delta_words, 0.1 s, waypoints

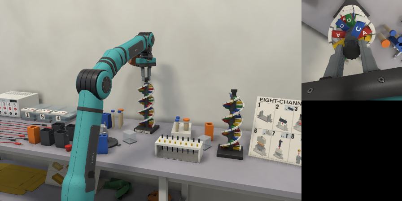R -30 272 1569, 0 100 0, -86 -1 -51, 27. Base. Camera 590, 0 25 97, 100 1 0

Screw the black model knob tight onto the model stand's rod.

R right 1 near 1 cw 34 close 2 B500500500
